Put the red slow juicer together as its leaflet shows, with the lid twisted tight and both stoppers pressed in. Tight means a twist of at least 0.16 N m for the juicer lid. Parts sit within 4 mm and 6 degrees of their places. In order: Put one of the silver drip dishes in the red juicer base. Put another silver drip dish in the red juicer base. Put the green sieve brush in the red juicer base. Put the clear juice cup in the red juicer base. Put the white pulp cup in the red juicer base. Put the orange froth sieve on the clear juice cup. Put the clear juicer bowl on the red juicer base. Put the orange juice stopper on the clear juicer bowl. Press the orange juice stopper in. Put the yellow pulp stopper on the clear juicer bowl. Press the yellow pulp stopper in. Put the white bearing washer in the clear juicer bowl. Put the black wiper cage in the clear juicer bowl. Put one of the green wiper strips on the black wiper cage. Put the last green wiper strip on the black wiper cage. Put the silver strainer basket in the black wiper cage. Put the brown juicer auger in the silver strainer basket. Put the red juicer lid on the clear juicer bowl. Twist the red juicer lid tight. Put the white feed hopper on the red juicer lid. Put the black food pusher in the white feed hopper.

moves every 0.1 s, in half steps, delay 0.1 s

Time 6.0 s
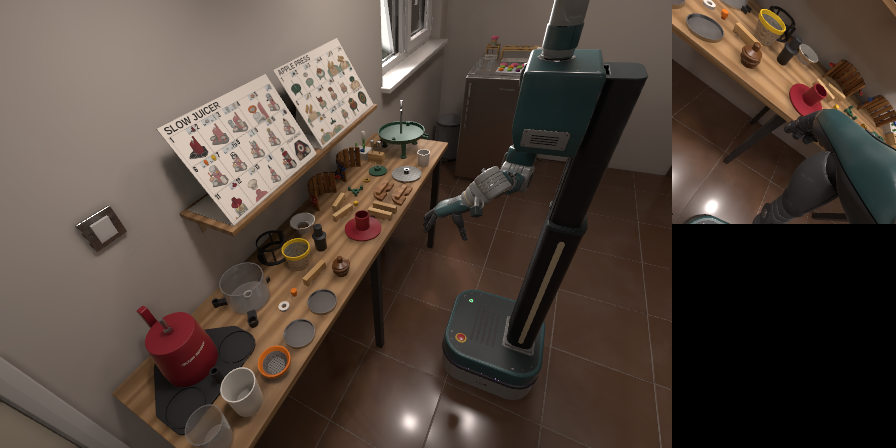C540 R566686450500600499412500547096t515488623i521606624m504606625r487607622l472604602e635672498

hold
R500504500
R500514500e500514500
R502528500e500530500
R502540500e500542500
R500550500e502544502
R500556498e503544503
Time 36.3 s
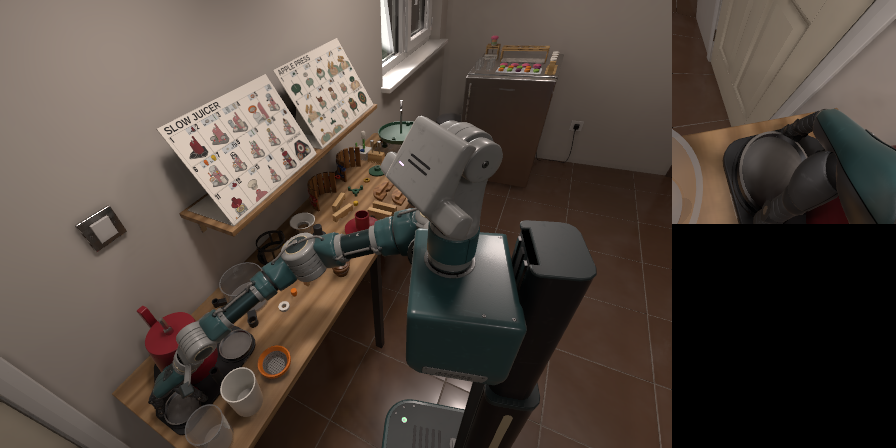C540 R374721346501600491403499478092t515492624i524599626m506597625r490542556l478542551e464653403

R501510504
R504498501500500500500
R503498503498500500500
hold
Rt499513502m501491500
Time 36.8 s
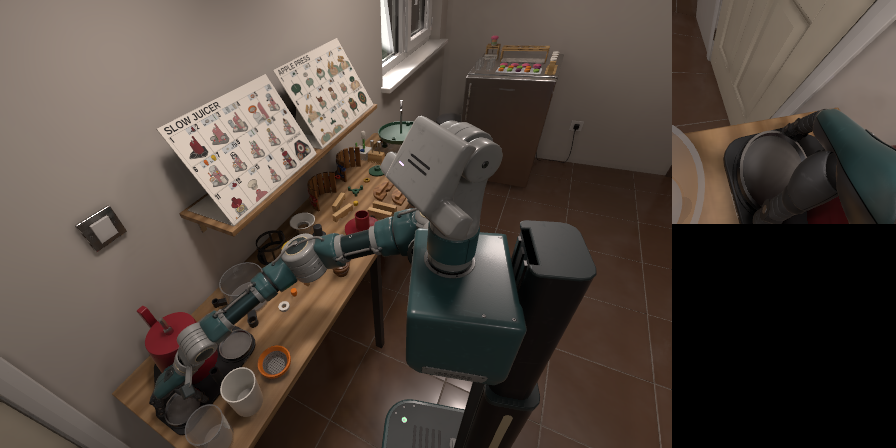C540 R374721346501600491403499477092t516492624i523600626m506598626r490543556l478542551e464653403

hold
hold
R501498506
R501496506496502499500
hold
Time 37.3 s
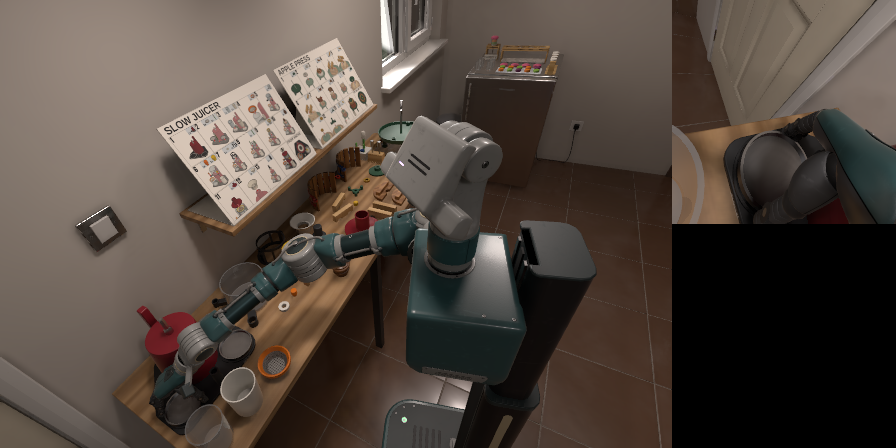C540 R374721346501600490403499478092t515492624i523600626m506598626r490543556l478542551e464653403

R500498508
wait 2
Rt499506501i500498500m500496500
R503496507498500500500t499500500i500501500m500499500
Rt500499500m500501500
Rt501499500i500502499m500502500
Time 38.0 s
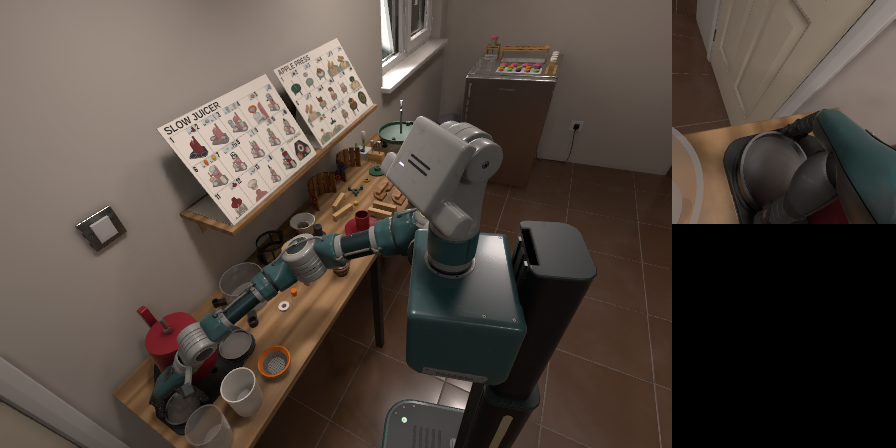C540 R374721346501600491403499477094t514490623i523600626m506598626r490543556l478542551e464653403

Rm500503500
R500496508t500499499m500503500
Rt500498499i500504499m500503500
Rt500498499
hold
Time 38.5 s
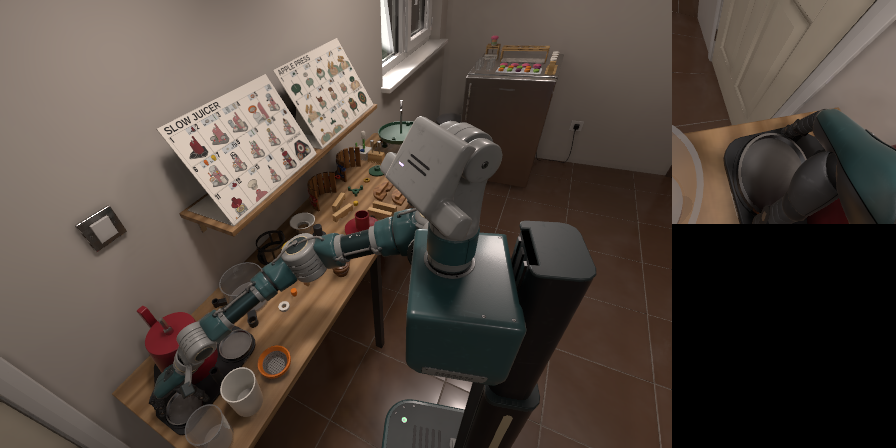C540 R374721346502600491403499477096t515488623i523600626m506602626r490543556l478542551e464653403

Ri500503499m500503500r500499502l501498502
Ri501502499r500498506l500499503
Ri501502499m500503499r500499504l500498506
Rt500501500i501503499
Rt500501501r500500502l500500503
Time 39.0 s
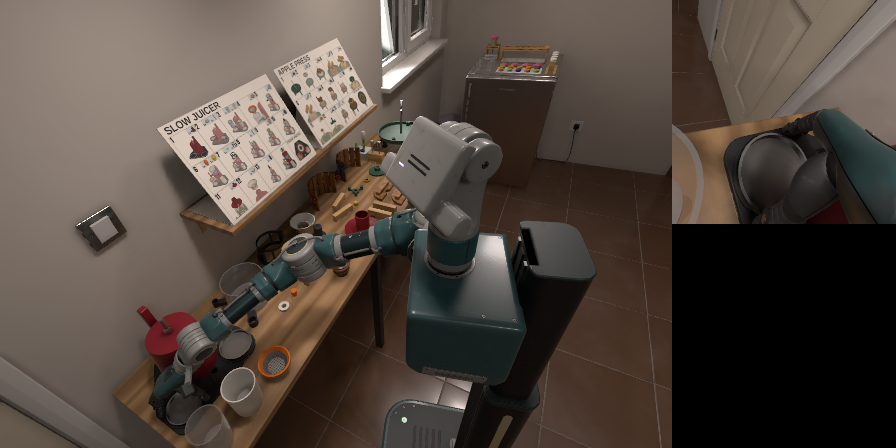C540 R375721346502600491403500477096t515487622i523601626m506606625r490541561l478540556e464653403

Rl500500502
Rr500500502
Rr500500502
Rr500500502l501500501
R501496506502502500500
R502498502508502502500r500499501
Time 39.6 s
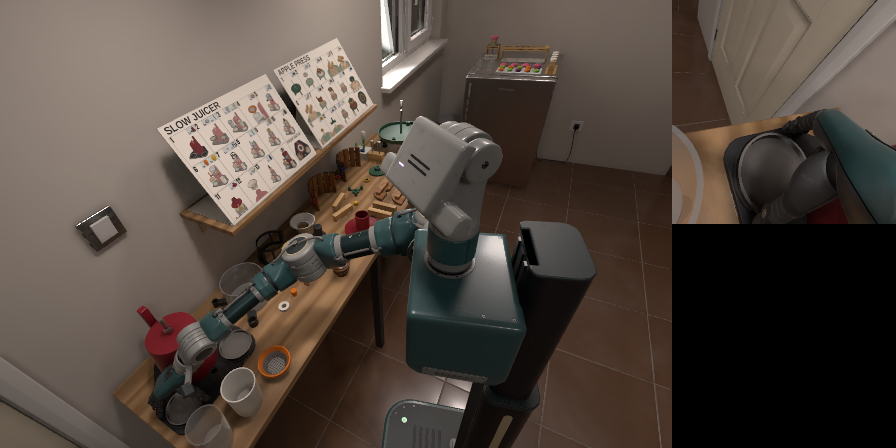C540 R375721346502600491403500477096t515488623i524605625m506606625r490541565l479539559e464653403

R500498502512500503500r500499501
R500496500510500502500
R498496500506500501500r500500501
R498498498
R500498498502500500500
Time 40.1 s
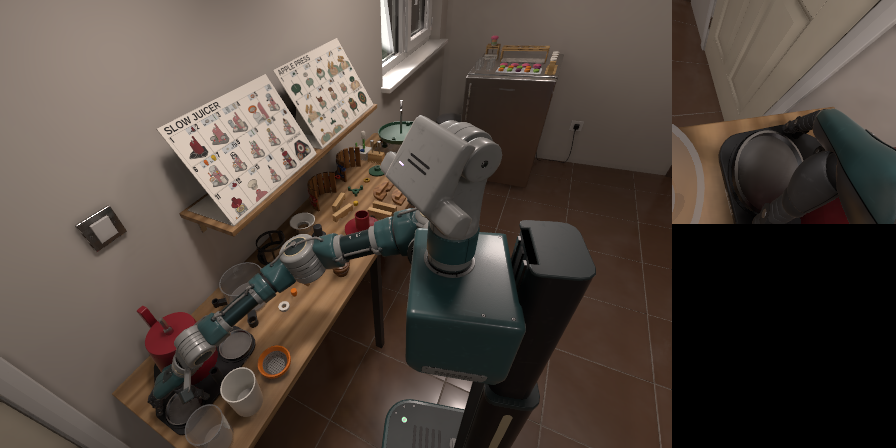C540 R374721347501600499403500478096t515488623i524605625m506606625r490540566l479540559e463651400

R502494498
R503486497
R504480499
R506482499
R504490501
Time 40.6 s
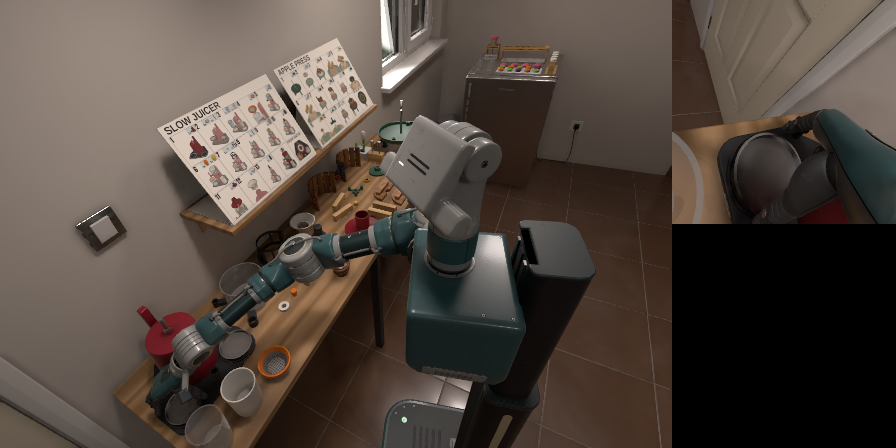C540 R374718347500600500403500478096t515488623i524605625m506606625r490540566l479540559e463650402

hold
hold
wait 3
R503498497
hold
hold
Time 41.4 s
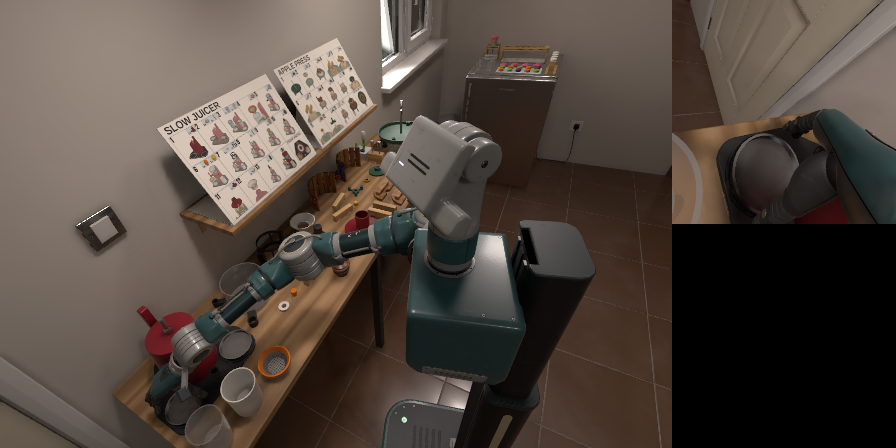C540 R374718346500600500403500477096t515488623i524605625m506606625r490540566l479540559e463650401

hold
R504486499
R509470498502498500500
R518454500504498501500
R531446501504496501500e498466536
R551430511506496499500
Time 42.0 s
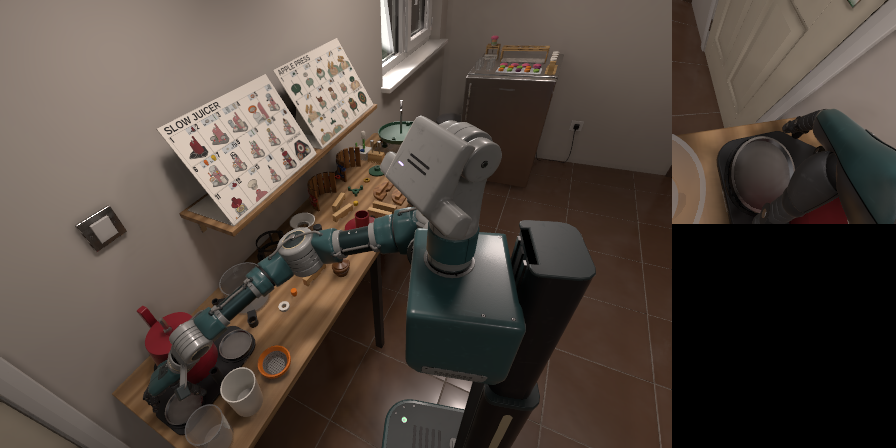C540 R376711346500600501403500476096t515488623i524605625m506606625r490540566l479540559e462645407

R570422524506496499500
R586426548502496498500
R591440571498498500500
R593454590497502497500e557474619
R591466596495504497500e570480616
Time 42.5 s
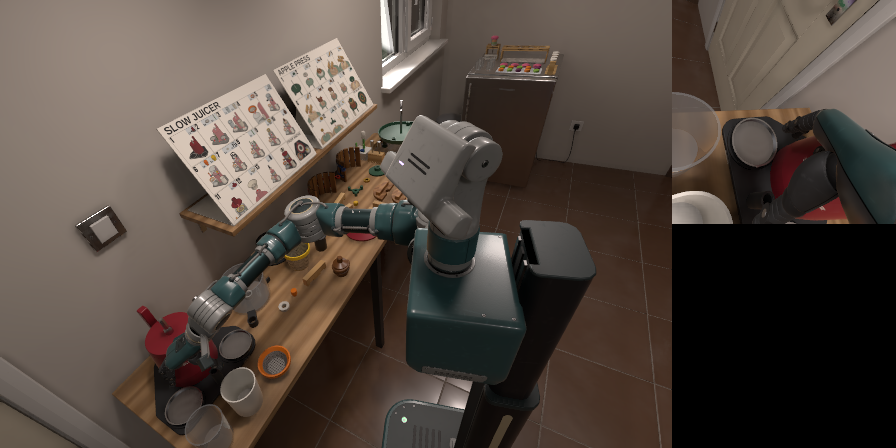C540 R395694358499600503403500474096t515488623i524605625m506606625r490540566l479540559e471636433

R585474597495504497500e578484608
R578480591497504497500e578488591
R563484576e568492571
R547488558498502498500e558492554
R532492542
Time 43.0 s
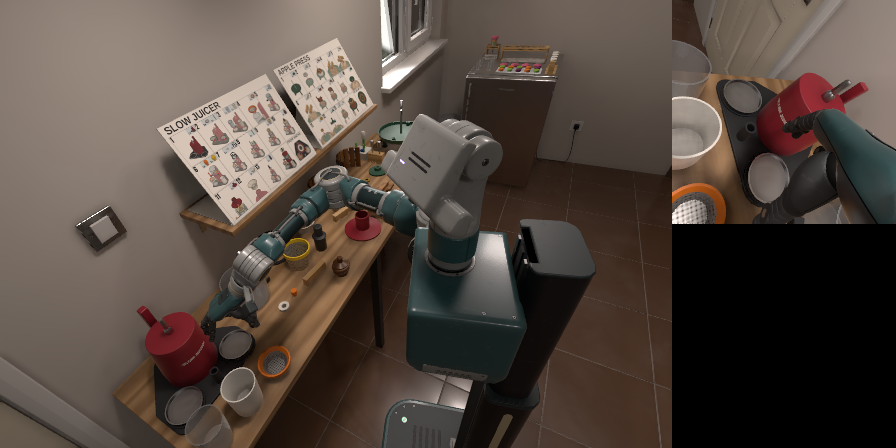C540 R414688381500600500403500477096t515488623i524605625m506606625r490540566l479540559e489633454

R524494530
R513496515
R505496503
R500498498
hold
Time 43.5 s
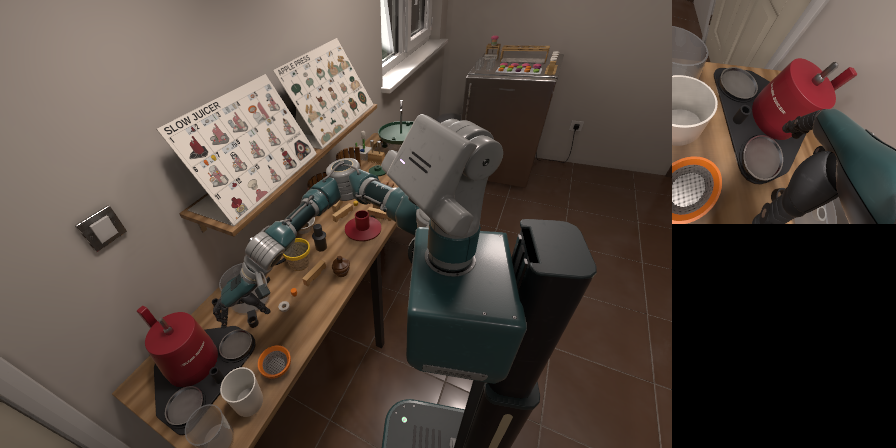C540 R418687386501600499403500477096t515488623i524605625m506606625r490540566l479540559e493632458

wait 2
B500499500
B499496500
B498491500
B497485500
B496480499
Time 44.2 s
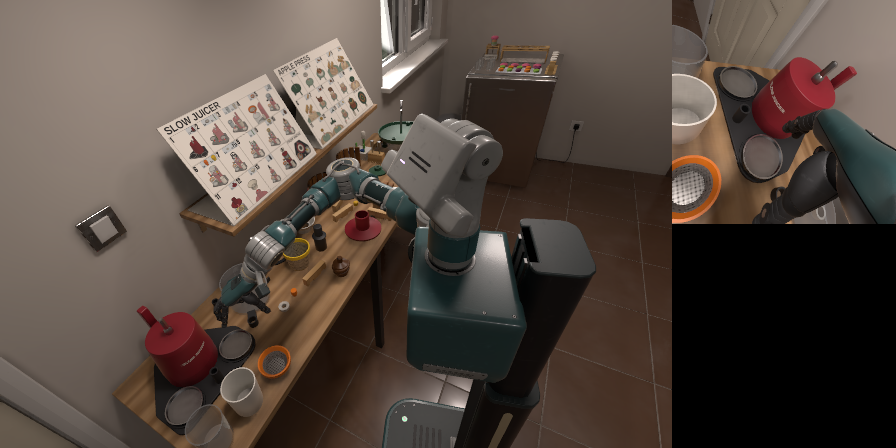C540 R418687388501600500403501477096t515488623i524605625m506606625r490540566l479540559e494632461

B495476499
B493471499
B492467499
B492463499
B491459499
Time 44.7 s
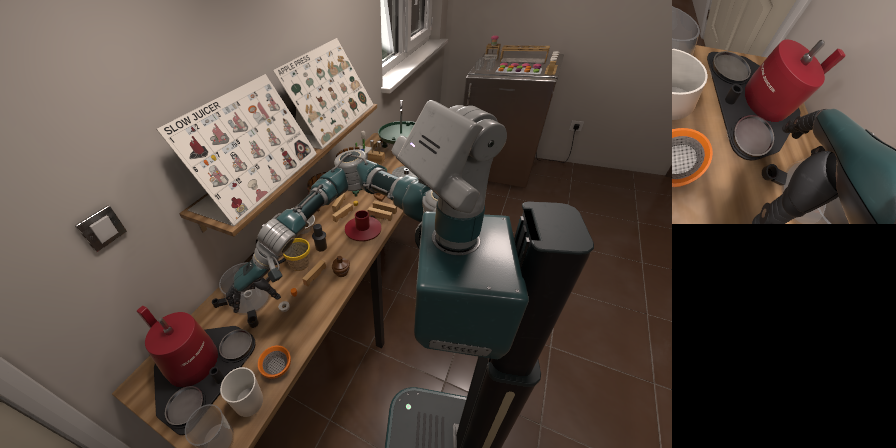C540 R425687401501600499403501478096t515488623i524605625m506606625r490540566l479540559e502632475

B490455499
B489452498
B489449498
B488447498
B488445499
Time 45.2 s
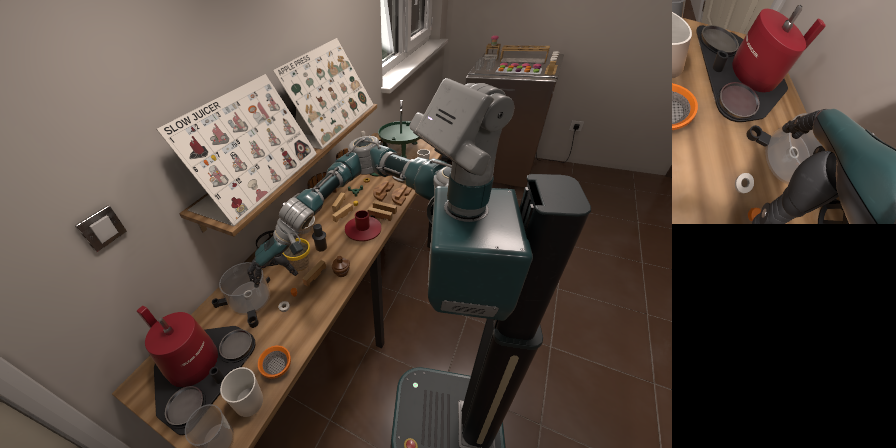C540 R437687424501600499402501478096t515488623i524605625m506606625r490540566l479540559e514632497

B487443498
B487441498
B487440498
B487439498
B486439498
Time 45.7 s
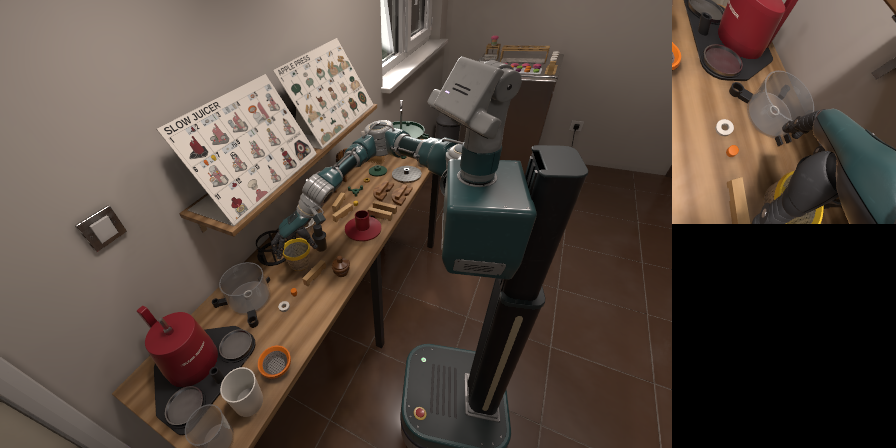C540 R451687452501600499402501479096t515488623i524605625m506606625r490540566l479540559e529632525

B486440498
B487441499
B487442499
B488443498
B488445498
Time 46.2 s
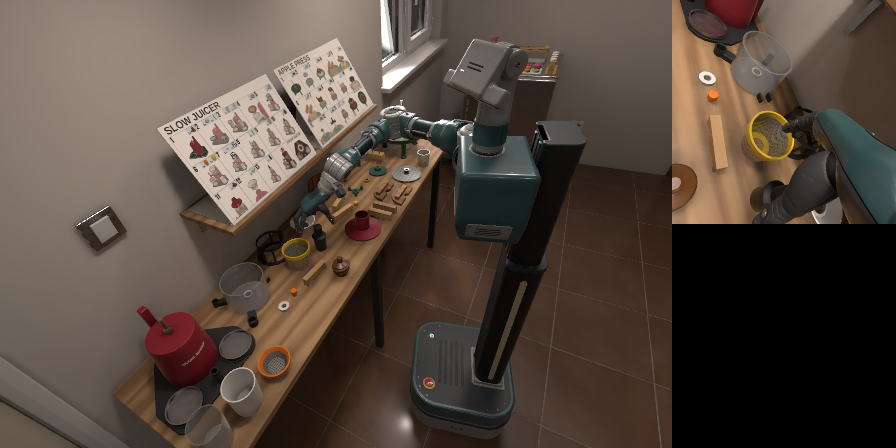C540 R465687480501600499402501479096t515488623i524605625m506606625r490540566l479540559e544632552

B489447498
B489449499
B489453498
B490456499
B491460499
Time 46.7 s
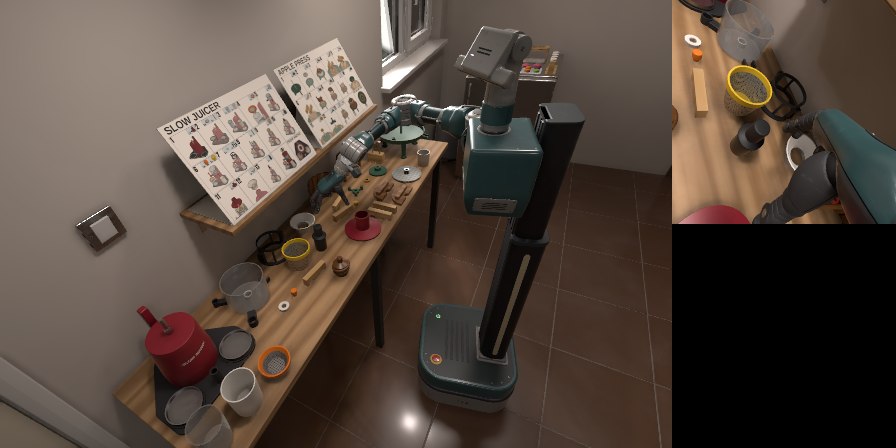C540 R478687505501600499402501480096t515488623i524605625m506606625r490540566l479540559e557632576

B492464499
B493469499
B494473499
B495477499
B496482499
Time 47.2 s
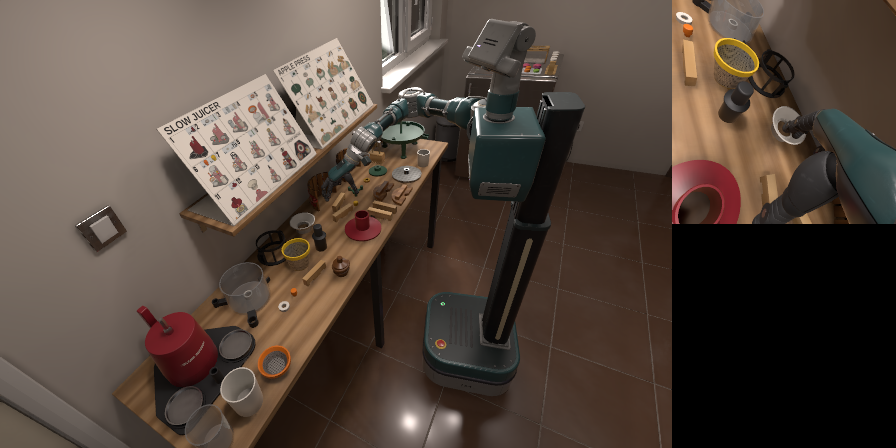C540 R487687520501600499402501480096t515488623i524605625m506606625r490540566l479540559e564632590

B497487500
B498492500
hold
hold
hold
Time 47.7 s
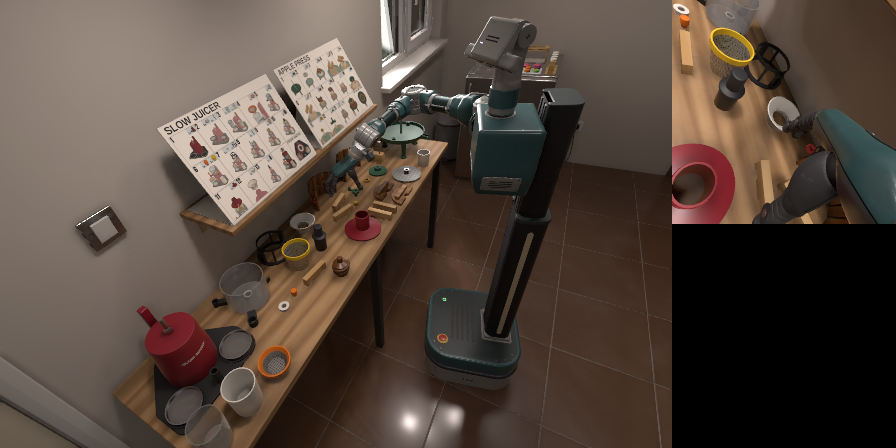C540 R489687524501600499402501480096t515488623i524605625m506606625r490540566l479540559e566632593

hold
hold
R509500514t500503501i500496501m500496500
R515500532502500500500t500509501i500491500m500490500
R525502555504500501500t500512501i500489500m500487500
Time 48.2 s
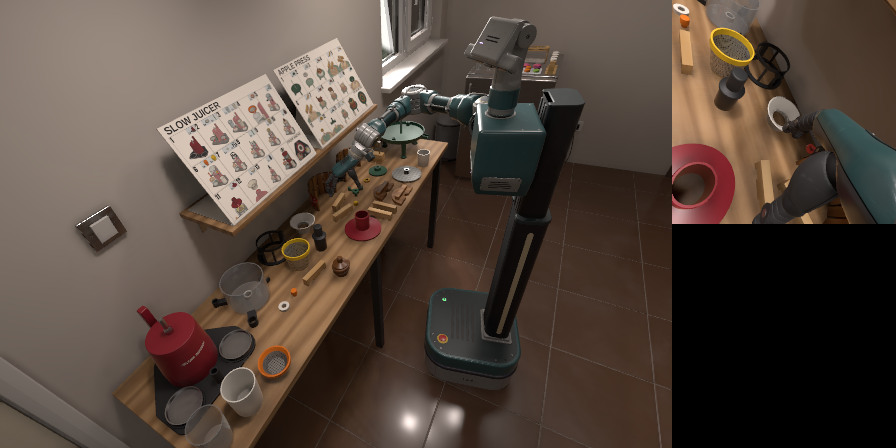C540 R490687526501600500402501480096t515490624i524601626m506604625r490540566l479540559e569632595

R531502572t500512500i500492499m500487500
R541504593504500501500t499511500i500491500m500488501
R545506609506500501500t499512500i500488500m500488500e595488542
R550506616505500503500t500513500i500489500m500488500
R548506617505500503500t500511500i500489500m500488500
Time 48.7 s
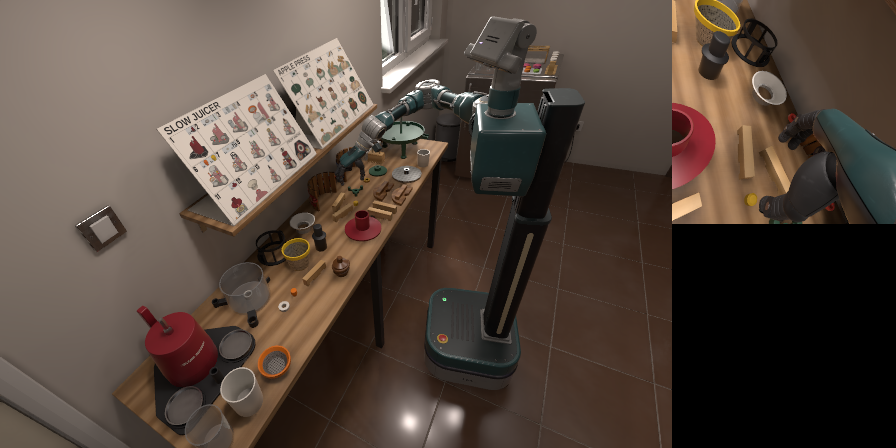C540 R499688549499600503402500480058t515510625i524583626m506583625r490540566l479540559e590631605

R550506618506500501500t500510500i500495500m500495500
R550508618506500501500t500502500i500495500m500496500
R550506618505500503500t500503500i500496500
R548506617507500506500i500498500
R548506617507500508500t501507499i500496499m500496499r500500498l500500499
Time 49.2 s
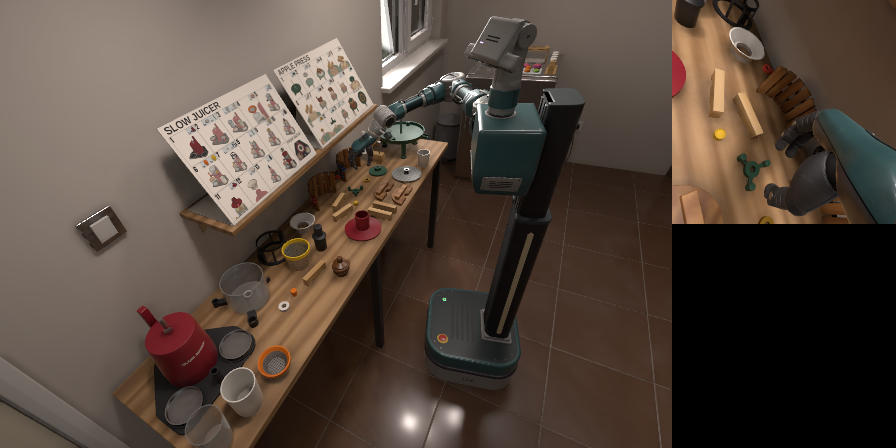C540 R511690580496600508402498480039t515520625i524573626m506573625r490540566l479540559e615629609

R548508617507500508500t500501500i500499500m500499500r500499500l500499500
R547506619506500510500r500500501
R547506619506500510500r500500501l500500501
R543502620506500510500
R535498620506500510500
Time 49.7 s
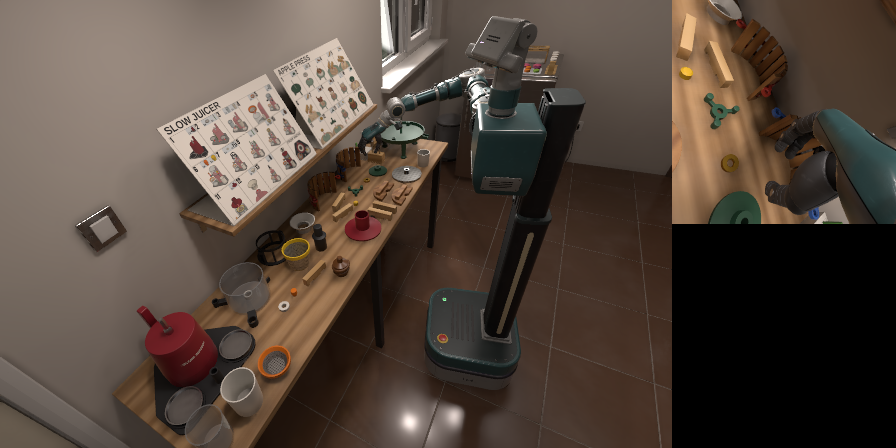C540 R522692611489599513402491480035t515521625i524572626m506572625r490540566l479539560e631627607

R518486623505500505500
R501476623506500499500
R484466617505500495500
R477460614506502493500
R472460606508502492500e412500509
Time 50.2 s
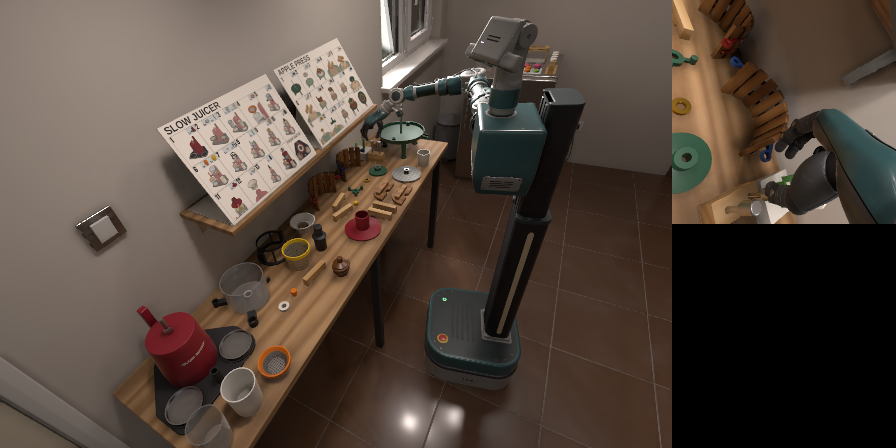C540 R523687643487598516402491480036t515521625i524572626m506572625r490540566l479539560e623628608

R471466600508504492500e403494503
R474482580508504492500
R481504557506506491500
R490518528504504491500
R498522510502504492500
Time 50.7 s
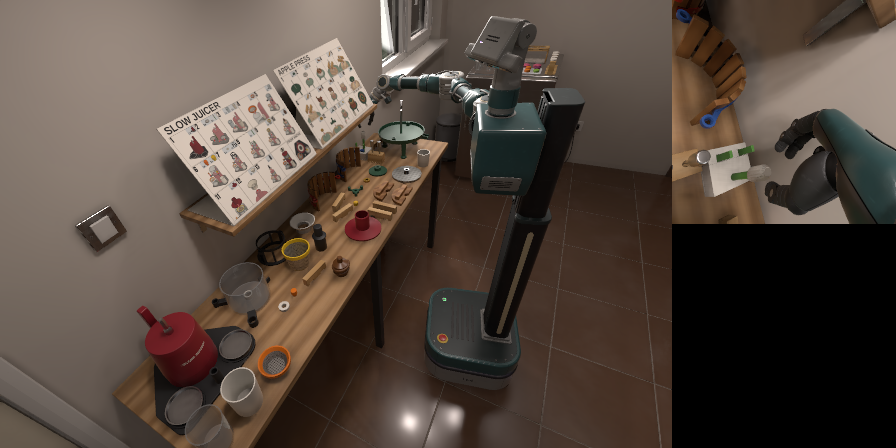C540 R516684665495598521401499483036t515521625i524572626m506572625r490540566l479539560e603628608

R502516498
hold
hold
R501498496
R499500496
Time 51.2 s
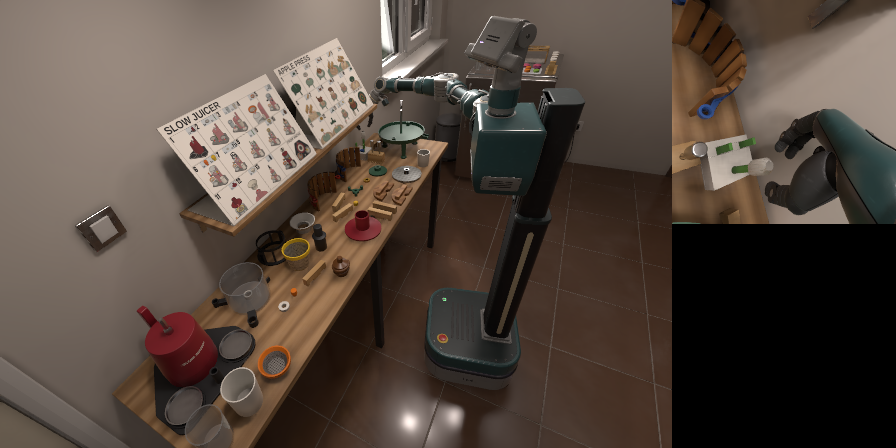C540 R516687666498598522401502484036t515521625i524572626m506572625r490540566l479539560e601629608

R493514494502500500500
R489526495
R493536496
R498534498
R503528495
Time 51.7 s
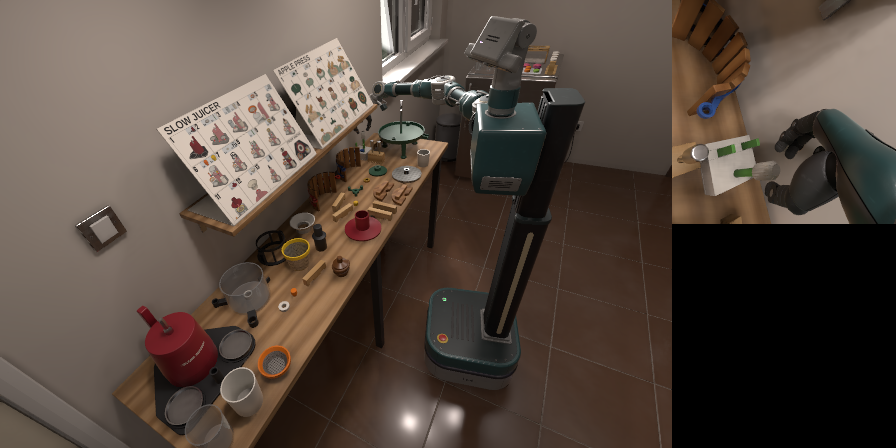C540 R514694666498598522401502484036t515521625i524572626m506572625r490540566l479539560e598632607

R503518497
R503510495
R501502496
hold
hold
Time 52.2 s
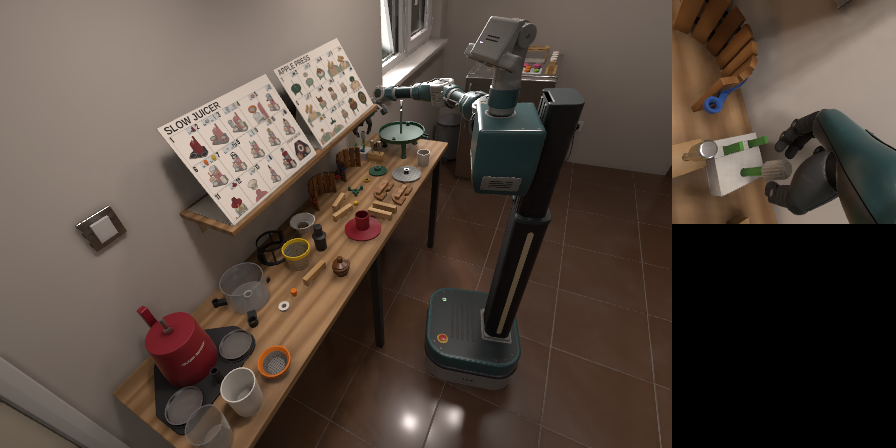C540 R514697666498597522401502484036t515521625i524572626m506572625r490540566l479539560e598633607

hold
hold
R501496494
hold
R501496494
R503496495
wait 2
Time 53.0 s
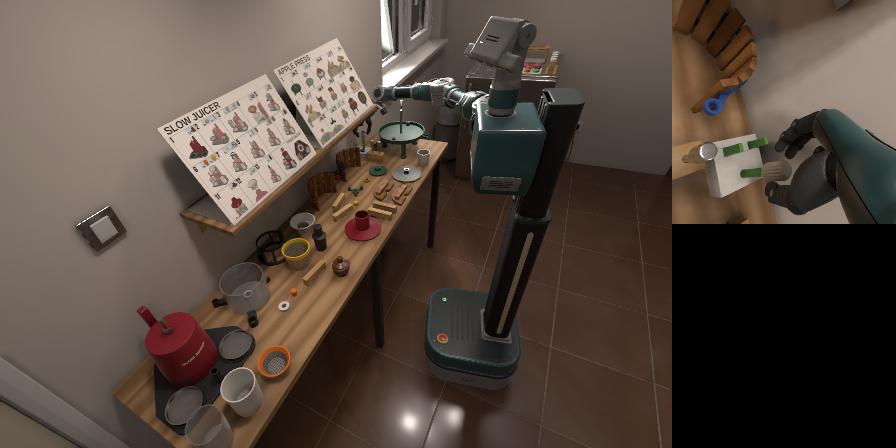C540 R514696665498597522401502484036t515521625i524572626m506572625r490540566l479539560e598633607

R502498498
R502498500t500504500i500496500m500497500
Rt500506500i500494500m500495500
R503496497i500494500m500495500
Rt500505500i500494500m500495500
Rt500505500i500494500m500495500
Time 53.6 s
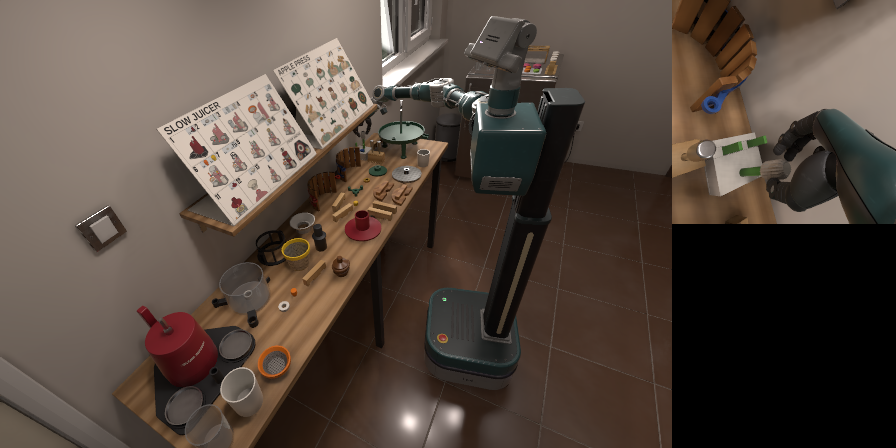C540 R514696666498597522401502484025t515527625i524566626m506567625r490540566l479539560e598633607

Rt500505500i500494500m500495500
Rt500505500i500494500m500495500
Rt500502499i500498499m500499499
Rt501507498i499497499m500498499r500500499l500500499
Rt501513496i499495498m500496498r500500497l500500497
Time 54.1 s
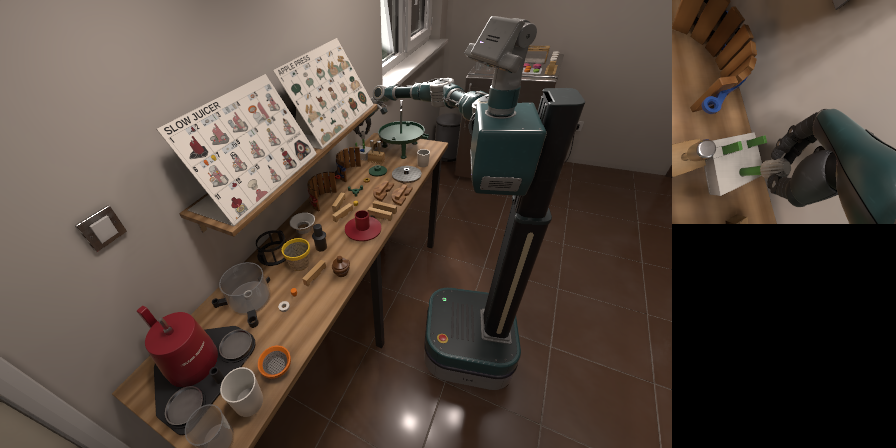C540 R514696666498597522401502484017t515530625i524560626m506562625r490540566l479539560e598633607

Rt501516495i499493497m500494497l501500497
Rt501514496i499492497m500493497r500500497
Rt501514496i498492497r500500497l501501498
Ri498492498r500500497l501500498
Rt502514496r500500497l500500498
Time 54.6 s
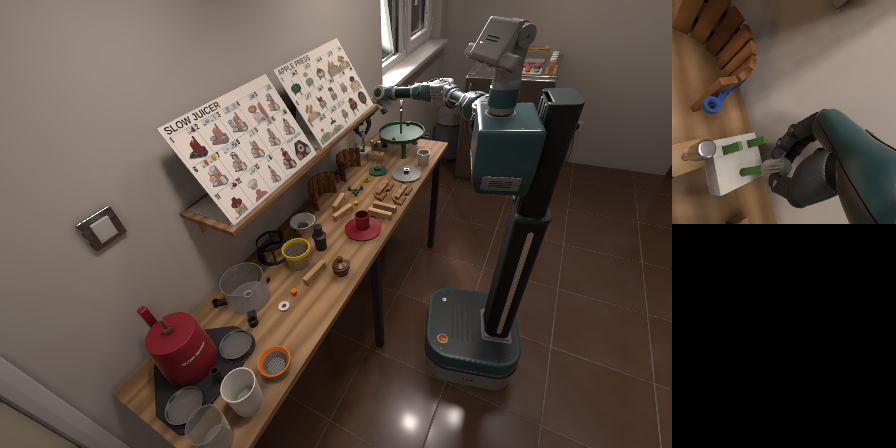C540 R514696666498597522401502484015t515532624i524560625m506562625r490540561l479540556e598633607

R503496497r500500497l500500498
R503484497
R501470496r500501498l500501498
R501452496
R502438492501500504500
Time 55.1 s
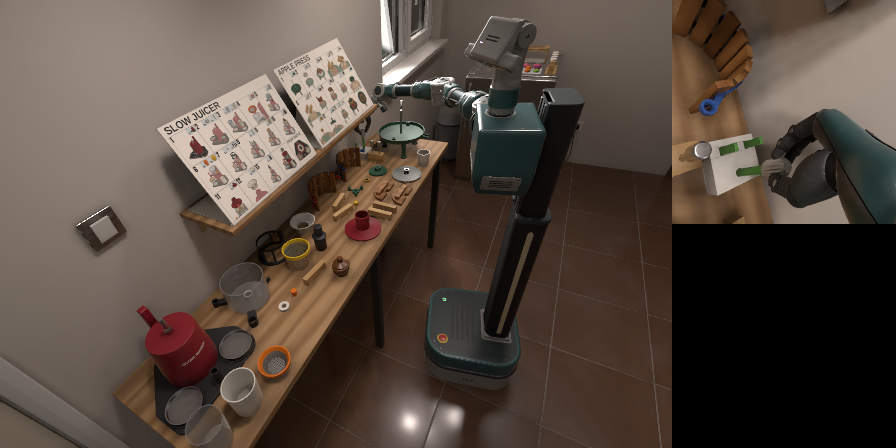C540 R514691666498597522401502484015t515531624i524560626m506562625r490541558l479541553e599631607

R505416479497498516500r500501498l500501499e543472508
R509408459492496529500
R520432427487496532500
R531472396486494528500r499502499l500500499
R543508379490494518500
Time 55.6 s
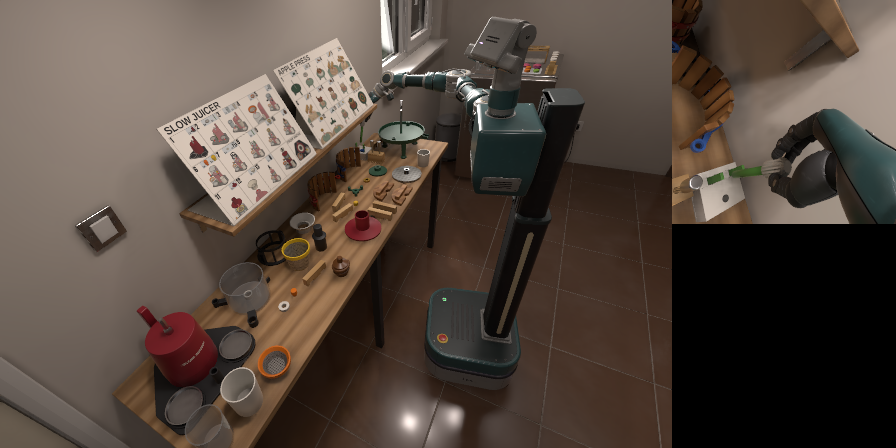C540 R517675653478596515404481482015t515532624i524560626m506562625r490542556l478542551e620627609

R550526376
R548530376500500500500
R541526372504500493500
R519514367505502487500
R498498362506502483500
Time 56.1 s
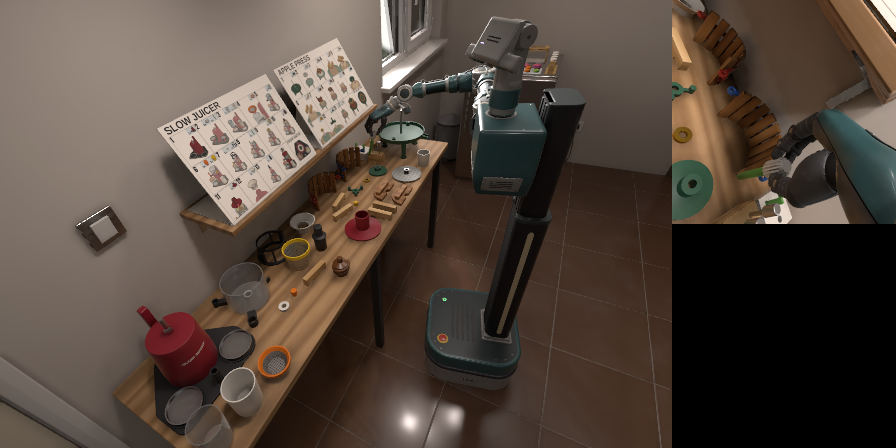C540 R528681621478596516404481482014t515531624i524560626m506562625r490543556l478541551e640625605

R484488361506502483500
R479484364506502483500
R476480368503502486500
R474476367502502490500
R472472369502502492500e417506514
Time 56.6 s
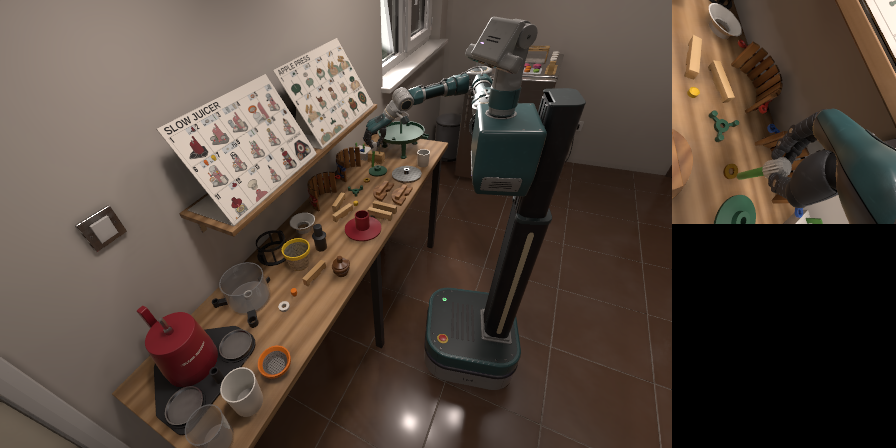C540 R523677587491598520402495482014t515532624i524560626m506562625r490543556l478541551e629627608

R470468370502502492500e403500513
R468466376
R470470385501500496500
R478474405499500496500
R484478427
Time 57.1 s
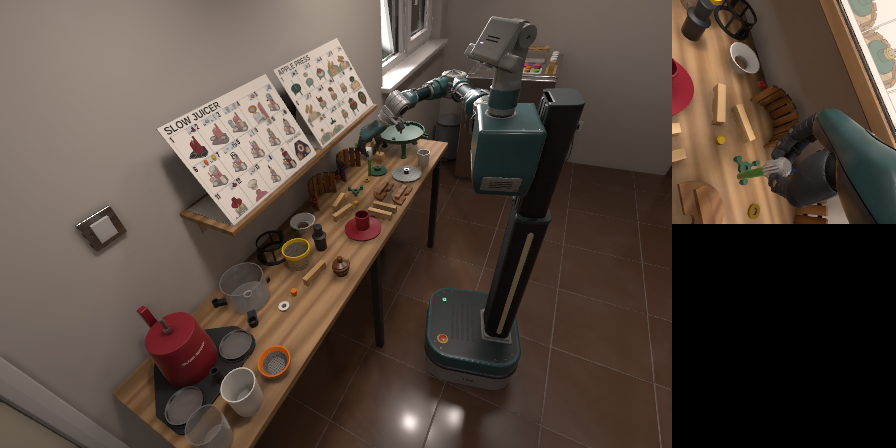C540 R516669558496598521401499483014t515532624i524560626m506562625r490543556l478541551e603627608

R489484448
R492488461
R497494479
hold
hold
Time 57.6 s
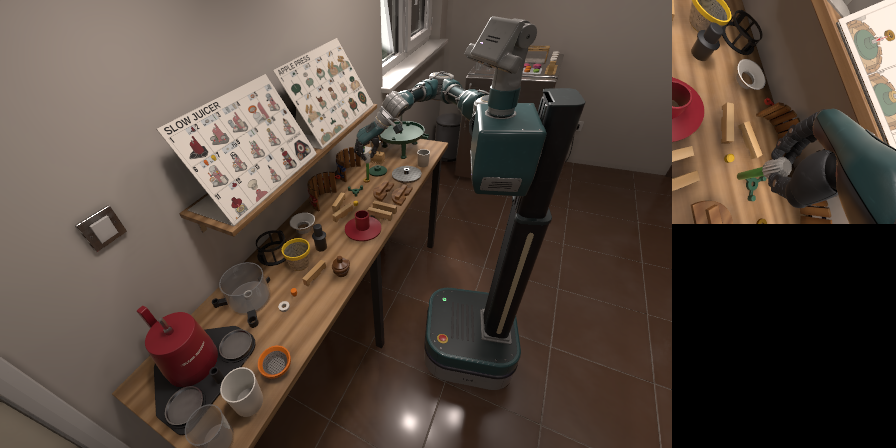C540 R514667550496598521401500483014t515532624i524560626m506562625r490543556l478541551e595627606

R500498498
hold
R501498496 B501504500
B503510500
B505517500
B506524501
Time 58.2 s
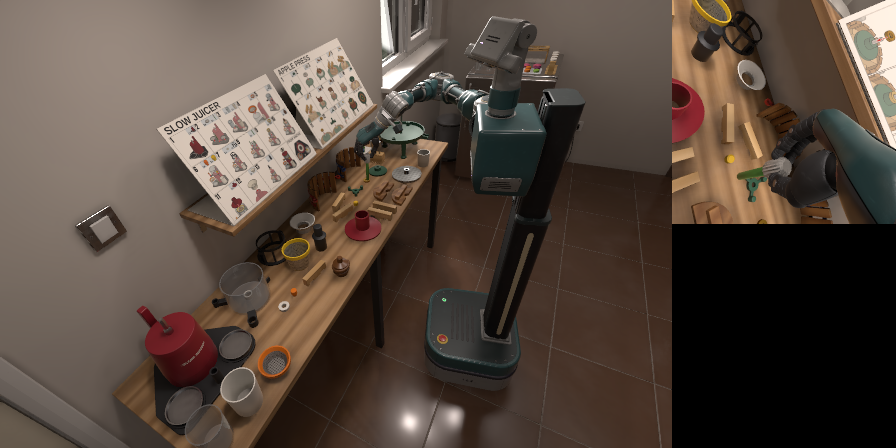C540 R513667549496598521401500483014t515532624i524560626m506562625r490543556l478541551e593627603

B508531501
B510538501
B512544501
B514550501
B515555501
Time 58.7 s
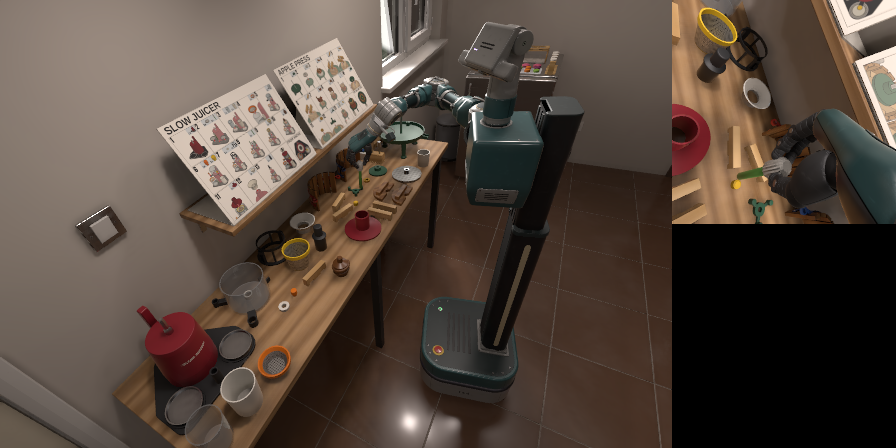C540 R503667532496598521401500483014t515532624i524560626m506562625r490543556l478541551e581627586

B516559501
B517563501
B518567501
B519570501
B520572502
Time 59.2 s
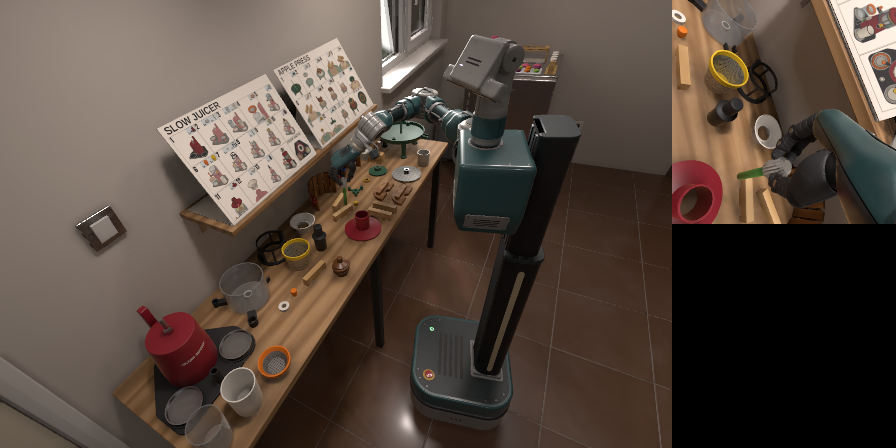C540 R485667503496598521402500483014t515532624i524560626m506562625r490543556l478541551e564627557

B520574502
B520575501
B520575501
B520574501
Ri499492497m500495499 B520572502
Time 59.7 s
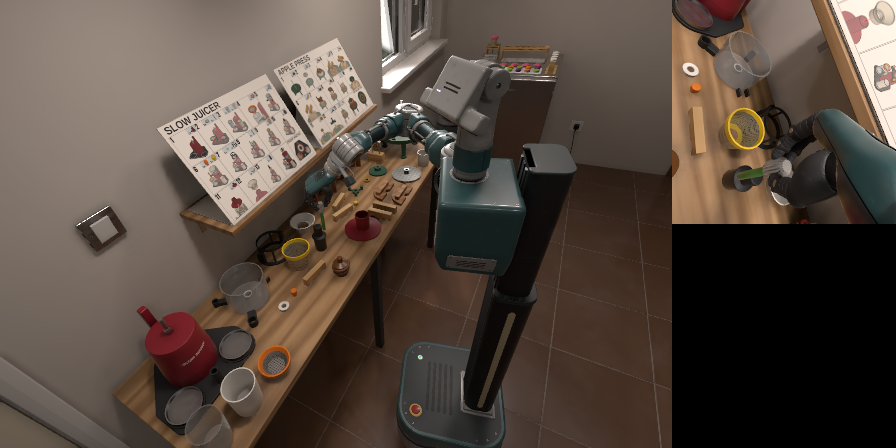C540 R465667469496598521402500482014t515532624i524560626m506562625r490543556l478541551e543627523

B520570501
B519568501
B517565501
B516561501
B515556501
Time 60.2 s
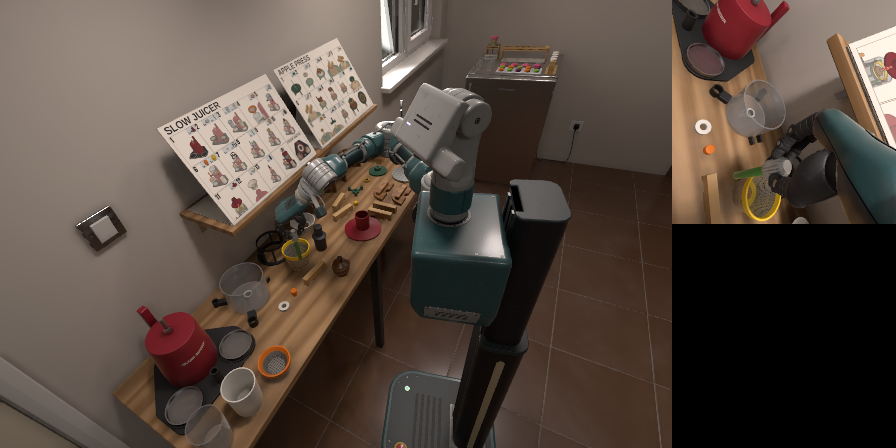C540 R446667437496598521402500482014t515532624i524560625m506562626r490543556l478541551e525627492

B514551501
Rm500494497 B512545501
B511539501
B509533501
B507527501
